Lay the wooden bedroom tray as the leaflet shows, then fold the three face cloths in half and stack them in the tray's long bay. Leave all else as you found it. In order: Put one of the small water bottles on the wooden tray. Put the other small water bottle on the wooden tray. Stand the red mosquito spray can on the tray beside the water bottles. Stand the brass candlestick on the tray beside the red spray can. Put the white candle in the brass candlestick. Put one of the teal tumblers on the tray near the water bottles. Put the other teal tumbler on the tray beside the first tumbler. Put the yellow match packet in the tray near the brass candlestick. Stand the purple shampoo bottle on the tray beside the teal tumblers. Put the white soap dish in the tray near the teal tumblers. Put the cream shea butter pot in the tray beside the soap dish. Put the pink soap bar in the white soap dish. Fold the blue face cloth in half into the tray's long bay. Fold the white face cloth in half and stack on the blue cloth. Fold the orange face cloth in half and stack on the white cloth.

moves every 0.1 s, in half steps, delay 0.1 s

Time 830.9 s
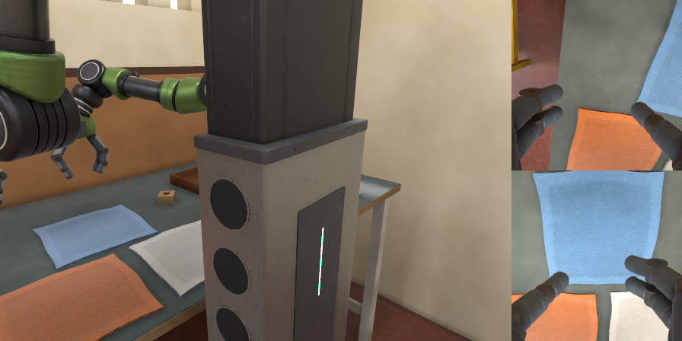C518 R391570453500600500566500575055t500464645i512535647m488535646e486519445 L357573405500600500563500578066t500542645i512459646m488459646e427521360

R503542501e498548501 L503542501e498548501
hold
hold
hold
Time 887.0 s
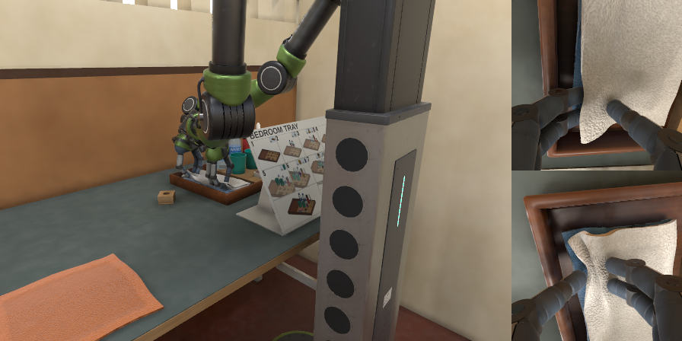C518 R441600547508599509565488575022t500480646i512519647m488518647e520514517 L473600519508599509565488575021t500520646i512482647m488482647e488528422

R497494492486500512500t500497500 L495494493486500512500t500503500m500496500
R495492493486500515500t500497500i500503500m500504500 L495492493485500513500t500503500i500496500m500496500
R494492492486500515500t500496500i500504500m500504500 L495492493483500514500t500504500i500496500m500496500
R496492491485500513500 L495492493483500514500
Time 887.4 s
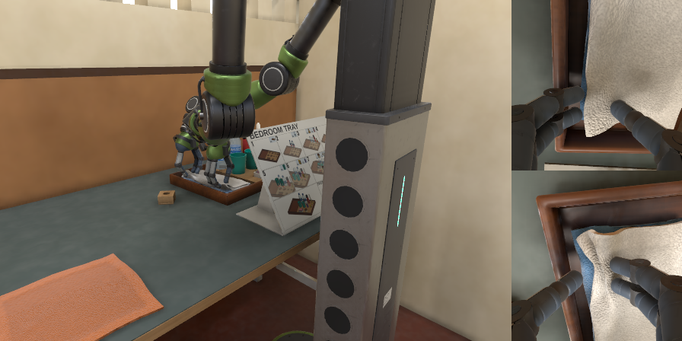C518 R440599546501600502566498575029t500476646i512522647m488522647e522514518 L472599518501600502566498575029t500524646i512478647m488477647e488528424

R498492494488500511500 L497494492488500511500
R499494496
hold
hold
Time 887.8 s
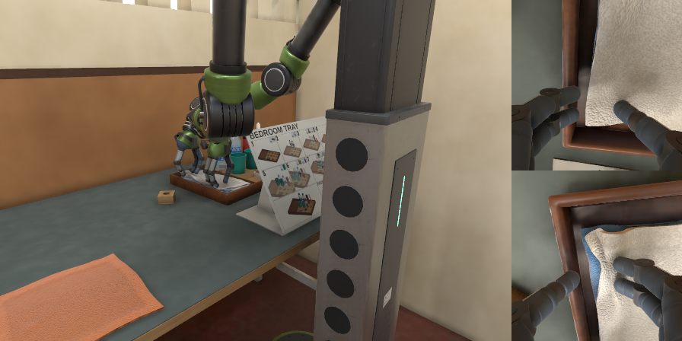C518 R439599545497600496566505575033t500474646i512524647m488524647e523515518 L471599518497600496566505575033t500526646i512476647m488476647e488528425

hold
R503504500489500508500 L499496496t500503500i500496500m500496500
R503508500480500517500 L497492495t500511500i500489500m500489500
R504510502475500520500 L494488492
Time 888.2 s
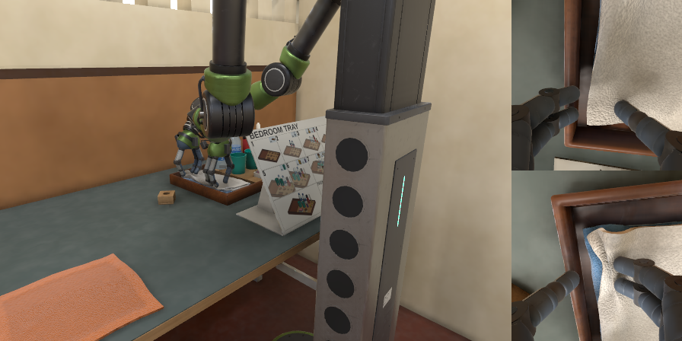C518 R439599545492599491565512575033t500474646i512525647m488524647e523514520 L471598517496600496566505575044t500531646i512470647m488470647e488528425

R503508500476500522500 L494486492
R499508496481502518500 L495486489
R496506491486502515500 L495488489
R491506487490500510500 L495488489
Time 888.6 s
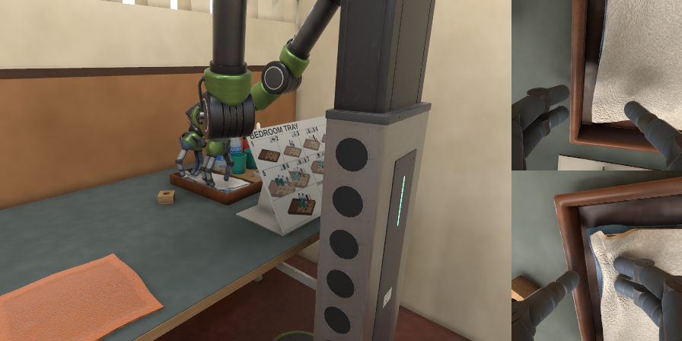C518 R439601545484597481564525573033t500474646i512525647m488524647e523513523 L470596516496600496566505575054t500536646i512465647m488465647e488528424

R489504484493500507500 L493486490
R487502482 L493486490
R486502480 L494486492
R486500480 L494486492
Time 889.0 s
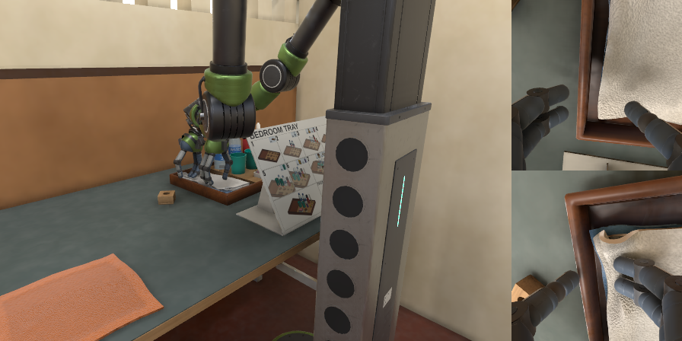C518 R437601542481596478563529572034t500474646i512525647m488524647e521512524 L469594515496600496566505575054t500536646i512465647m488465647e489528423

R487500482 L494488492
R490498485
L498494494
R498498494
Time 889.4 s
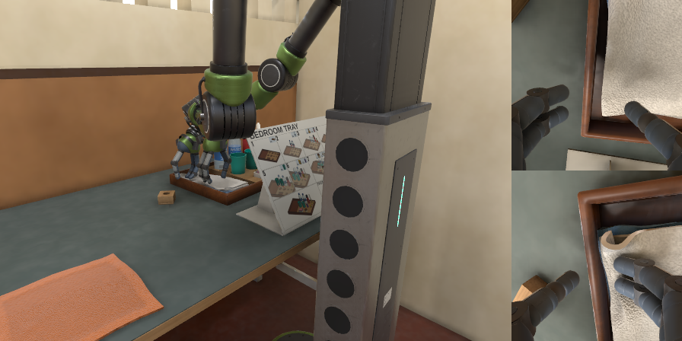C518 R435601540481596478563529572034t500474646i512525647m488525647e520511523 L468593514496600496566505575054t500536646i512465647m488465647e489528422

L500498497
Ri500499499
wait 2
R502498499
R504500502
R507500503
R509500506m500499500
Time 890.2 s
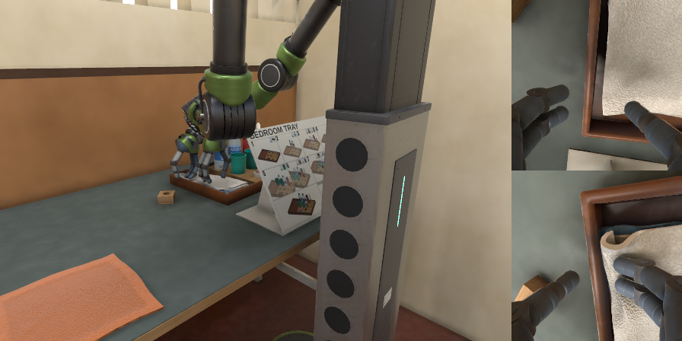C518 R435601540481596478563529572033t500474646i512524646m488525646e520512523 L468593514496600496566505575054t500536646i512465647m488465647e489528422

R509500506i500500501
R510502508
R510502508i500501501
R511502509m500501501
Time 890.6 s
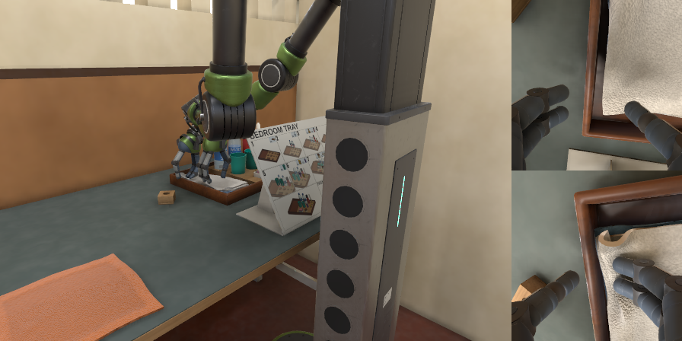C518 R436602542481596478563529572032t500474646i512523646m488523646e521512524 L468593514496600496566505575054t500536646i512465647m488465647e489528422

R511502509
R511502509m500502501
R511502509i500502500
R511502509
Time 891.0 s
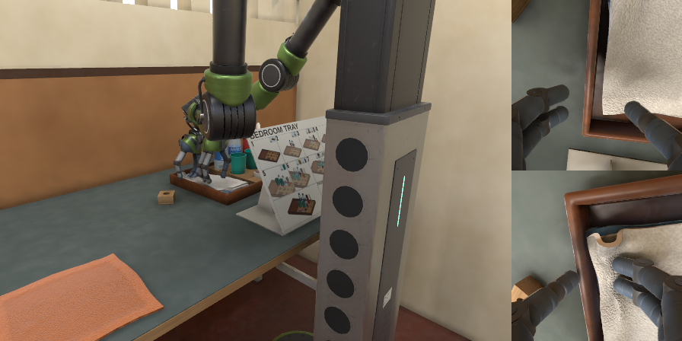C518 R437602543481596478563529572033t500474646i512523647m488524647e521512524 L468593514496600496566505575054t500536646i512465647m488465647e489528422

R511502509m500502500
R510504508t500502499i500502501
hold
R507502503i500502501
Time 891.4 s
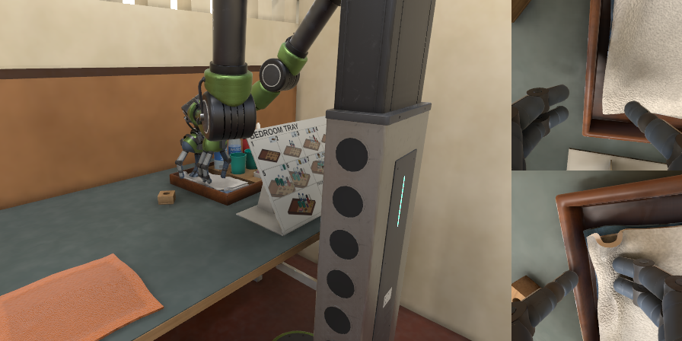C518 R438602545480596478563529572035t500472646i512524646m488524647e521511525 L468593514496600496566505575054t500536646i512465647m488465647e489528422

Rt500504499m500503500
Rt500505499i500503500
Rt500506499i500503501
Rt500507499
R504500499i500503501 L502498499
R504492499t500508499m500502501 L498496494
R500482497t500503499i500508500m500508501 L495494486500502500500
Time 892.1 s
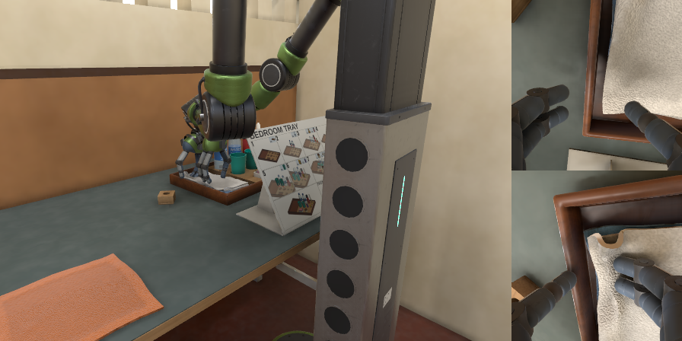C518 R439602545480596478563529572036t500471646i512525647m488525646e522512525 L468593513497600496566505575054t500536646i512465647m488465647e489528422

R497468492502500496500t500496499i500516500m500515501 L490492475502504499500
R491456484507502493500t500492499i500517499m500516500 L486488466
R483452473512504489500t500491500i500510499m500509499 L482486461502504499500
R476450463515506487500t500494500i500500499m500500499 L480484458502504499500
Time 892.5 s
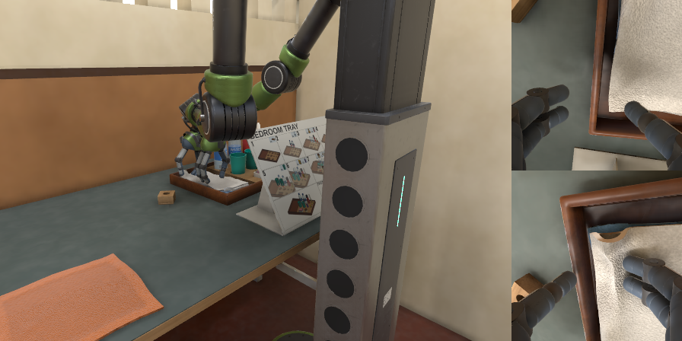C518 R438598544482596480564527572054t500468645i512539647m488538647e524515521 L466592510497600497567504574054t500536646i512465647m488465647e490528419

R475458457517506486500i500496500 L481486455500506497500
R475464454514506485500m500497500 L479486456
R478472452512506486500 L480486458502506499500
R477476450512506489500 L481486459502506499500
